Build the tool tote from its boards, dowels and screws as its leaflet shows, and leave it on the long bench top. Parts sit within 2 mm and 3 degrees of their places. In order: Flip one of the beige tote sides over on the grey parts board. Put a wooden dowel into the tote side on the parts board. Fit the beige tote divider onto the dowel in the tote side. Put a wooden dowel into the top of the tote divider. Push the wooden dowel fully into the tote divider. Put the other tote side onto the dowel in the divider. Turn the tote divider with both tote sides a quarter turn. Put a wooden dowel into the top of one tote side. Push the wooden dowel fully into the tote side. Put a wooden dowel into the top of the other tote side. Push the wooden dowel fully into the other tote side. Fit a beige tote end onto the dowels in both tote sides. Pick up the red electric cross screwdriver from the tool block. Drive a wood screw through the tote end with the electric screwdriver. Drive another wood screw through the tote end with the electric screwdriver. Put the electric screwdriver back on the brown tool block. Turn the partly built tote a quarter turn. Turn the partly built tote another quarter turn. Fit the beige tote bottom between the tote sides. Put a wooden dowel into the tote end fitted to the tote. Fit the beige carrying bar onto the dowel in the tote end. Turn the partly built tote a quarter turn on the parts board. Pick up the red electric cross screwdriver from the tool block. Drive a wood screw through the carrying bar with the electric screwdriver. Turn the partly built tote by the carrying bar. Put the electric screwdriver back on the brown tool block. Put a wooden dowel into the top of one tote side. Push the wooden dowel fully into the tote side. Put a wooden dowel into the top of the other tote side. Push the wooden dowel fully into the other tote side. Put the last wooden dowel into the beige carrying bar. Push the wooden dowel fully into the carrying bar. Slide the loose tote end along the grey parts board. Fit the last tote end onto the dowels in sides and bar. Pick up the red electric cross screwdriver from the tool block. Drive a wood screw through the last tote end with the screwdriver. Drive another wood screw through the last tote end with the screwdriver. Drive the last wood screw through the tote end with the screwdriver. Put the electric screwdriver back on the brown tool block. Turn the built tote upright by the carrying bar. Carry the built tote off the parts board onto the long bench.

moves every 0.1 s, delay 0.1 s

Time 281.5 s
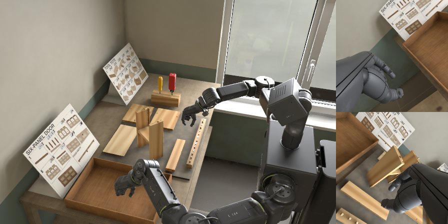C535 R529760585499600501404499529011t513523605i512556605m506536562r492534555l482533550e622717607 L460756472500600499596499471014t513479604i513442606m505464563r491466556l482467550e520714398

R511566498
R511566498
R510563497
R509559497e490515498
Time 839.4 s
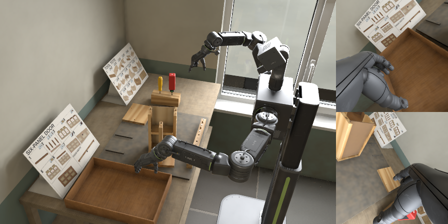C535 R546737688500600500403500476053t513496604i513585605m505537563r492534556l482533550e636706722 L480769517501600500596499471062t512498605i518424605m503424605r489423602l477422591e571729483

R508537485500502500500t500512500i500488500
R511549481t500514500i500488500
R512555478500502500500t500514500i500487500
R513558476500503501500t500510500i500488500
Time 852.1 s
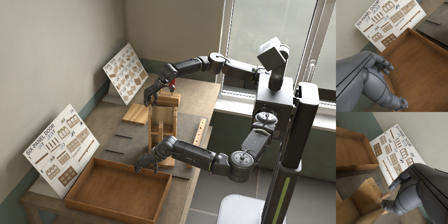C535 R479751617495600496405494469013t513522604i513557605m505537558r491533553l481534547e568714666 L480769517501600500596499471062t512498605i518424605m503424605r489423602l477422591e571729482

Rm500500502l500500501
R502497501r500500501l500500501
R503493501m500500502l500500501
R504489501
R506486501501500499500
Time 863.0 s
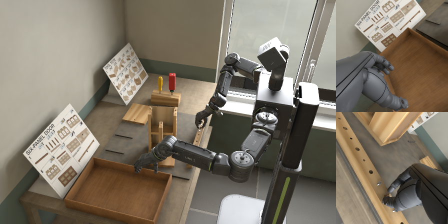C535 R553812649500600500401500486002t513529605i513551605m505537563r492533555l482533550e605739716 L480769517501600500596499471062t512498605i518424605m503424605r489423602l477422591e571729483

Rt499505500i500495500
Rt500500499i501495500
Rt501505498i501496499m500500499
R501500501t501509497i501493497m500500497r500500498l501500498
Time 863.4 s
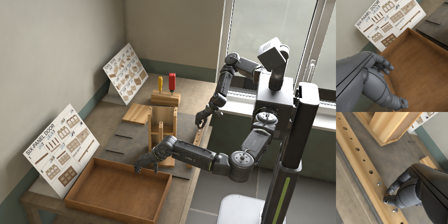C535 R553812649500600500401500486000t512531605i513548606m505537563r492533555l482533550e605739716 L480769517501600500596499471062t512498605i518424605m503424605r489423602l477422591e571729483

Rt501510497
Rt501510497m500500497r500500497l501500498
Rt501507498i501495498m500500497l500500498
Rt501505499i501496499r500500498l500500498
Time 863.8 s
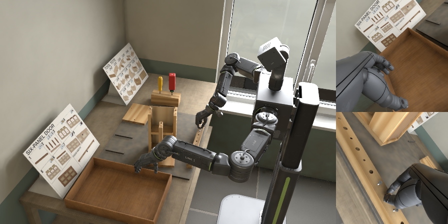C535 R553812649500600500401500486000t513533604i513548605m505537559r492533553l483533548e606739716 L480769517501600500596499471062t512498605i518424605m503424605r489423602l477422591e571729483

Rm500500498r500501498
Rl500501499
Rt500503499
hold
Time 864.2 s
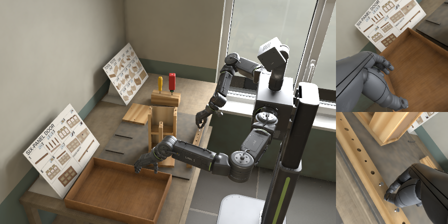C535 R553812649500600500401500486000t513535604i514546605m505537557r492534551l482533546e606739716 L480769517501600500596499471062t512498605i518424605m503424605r489423602l477422591e571729483

Rt500499500i500501500m500500501r500500501l500500501
Rt499492500i499506500m500499503r500500502
Rt499488500i498509500m500500504l500500502
Rm500500504r500500502l500500502
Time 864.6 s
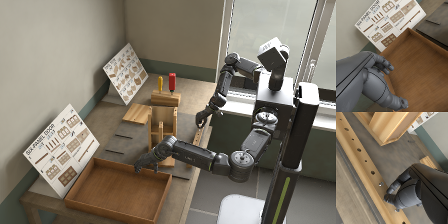C535 R553812649500600500401500486000t513532604i514549605m505536559r492534552l482534547e606739716 L480769517501600500596499471062t512498605i518424605m503424605r489423602l477422591e571729483

Rm500500502
Ri500502500m500500501r500500502l500500501
Rm500500501
Rr500500502
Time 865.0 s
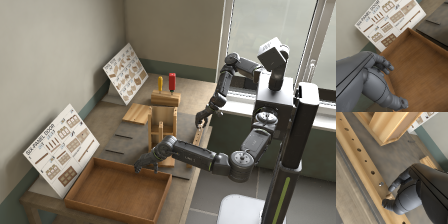C535 R553812649500600500401500486010t512524604i513555605m505537562r492534554l482534549e606739716 L480769517501600500596499471062t512498605i518424605m503424605r489423602l477422591e571729483

R501497501t500499501l501500501
R501494501
R502490501
R502488501l500499501e500490501
R502489501
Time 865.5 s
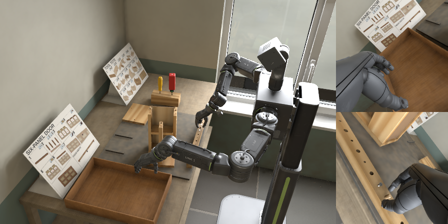C535 R553810649500600500401500486011t512523605i513555605m505537563r492534556l482534550e606738717 L480769517501600500596499471062t512498605i518424605m503424605r489423602l477422591e571729483

R501491501
R501494500
hold
hold
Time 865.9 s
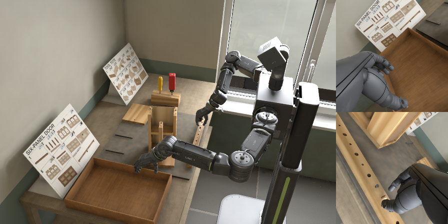C535 R553807649500600500401500486011t512523605i513555605m505537563r492534556l482533551e606735717 L480769517501600500596499471062t512498605i518424605m503424605r489423602l477422591e571729483

hold
R501502501
R500505502
R499509504501499500500
R499511505
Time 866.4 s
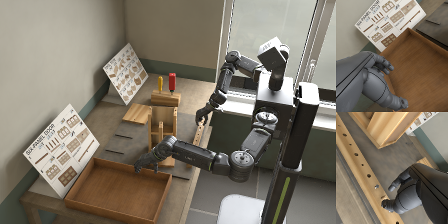C535 R553808649500600500401500486011t512523605i513555605m505537563r492534556l482533551e606736717 L480769517501600500596499471062t512498605i518424605m503424605r489423602l477422591e571729483

R499511505
R500508503
R500505502
hold
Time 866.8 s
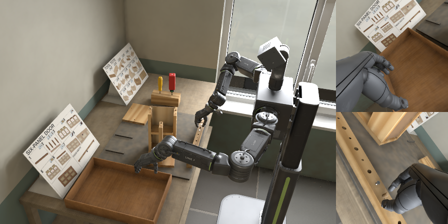C535 R552811651500600501401500485011t512523605i513555605m505537563r492534556l482533551e606737717 L480769517501600500596499471062t512498605i518424605m503424605r489423602l477422591e571729483

hold
hold
Rt500507500i500497501
hold
Rt500507499i500495500
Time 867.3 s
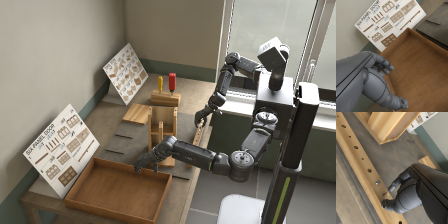C535 R552812651500600501401500485009t512524605i513555605m505537563r492534556l482533551e606738717 L480769517501600500596499471062t512498605i518424605m503424605r489423602l477422591e571729483

Rt500506500i500493500
Rt500505500i501493500
Rt500504500i501493500
Rt501503499i501496499
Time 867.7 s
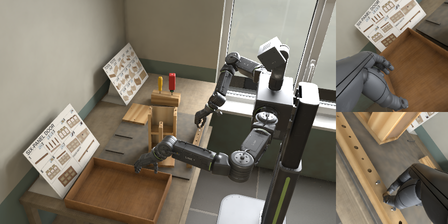C535 R552812651500600501401500485000t512532605i513549606m505537563r492534556l482533551e606738717 L480769517501600500596499471062t512498605i518424605m503424605r489423602l477422591e571729483

Rt501505498i501494498m500500498r500500498l500500498
Rt501506498m500500497
Rt501507498i501494498r500500497l501500498
Ri501495499m500500497l501500498
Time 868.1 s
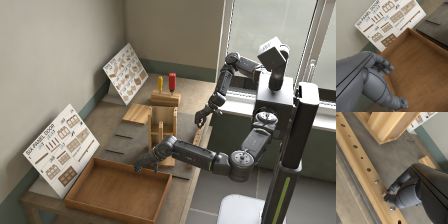C535 R552812651500600501401500485000t512534604i514544605m505537561r492534554l482533549e606738717 L480769517501600500596499471062t512498605i518424605m503424605r489423602l477422591e571729483

Rr500500498
Rl500501499
Rm500500499r500501499l500501499
Rr500501499
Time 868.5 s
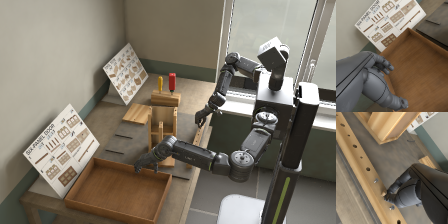C535 R552812651500600501401500485000t512535604i514544606m505537558r492534552l483533547e606738717 L480769517501600500596499471062t512498605i518424605m503424605r489423602l477422591e571729483

Rt501503499i500497498
Rt500497500i499503500m500500502r500500501l500500501
Rt500491500i498510500m500500504l500499502
Rt500489500i499511500m500500505r500500503l500499503
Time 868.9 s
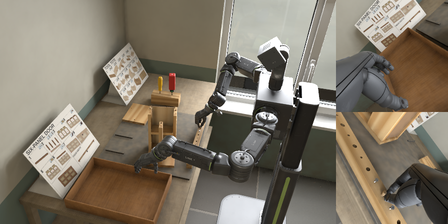C535 R552812651500600501401500485000t512534604i514544605m505537558r492535551l482534547e606738717 L480769517501600500596499471062t512498605i518424605m503424605r489423602l477422591e571729483

Ri499509500m500500503r500500502
hold
Rr500500501l500500501
hold
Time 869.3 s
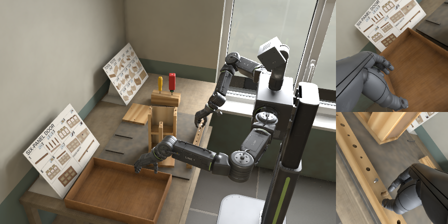C535 R552812651500600501401500485010t512523604i513555605m506537562r492535554l482533550e606738717 L480769517501600500596499471062t512498605i518424605m503424605r489423602l477422591e571729483

R501498500r500499501
R501496500
R501492500
R502489501
R502487501499501501500
